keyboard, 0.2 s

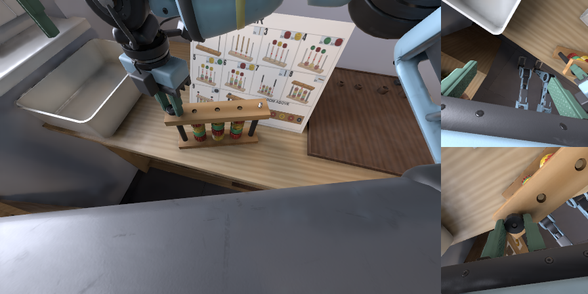R -117 274 247, -1 100 -1, 90 0 -44, 28. L -328 118 264, 1 100 -9, 100 0 10, 110. Base. Head -6 63. Camera 1203, 0 89 46, 100 0 0

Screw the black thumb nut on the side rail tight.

R> e5 x9
